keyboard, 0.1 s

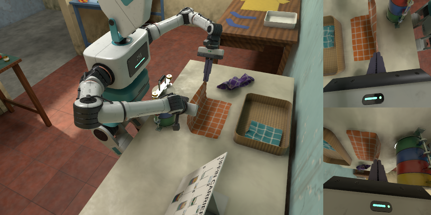R 87 722 785, 29 71 64, -91 0 42, 2. L 198 715 1021, -17 92 -37, -91 0 42, 2. Base. Camera 855, -4 66 75, 100 6 0

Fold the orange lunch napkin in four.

R> d1 f1 s1 x1 L> d1 f1 x2
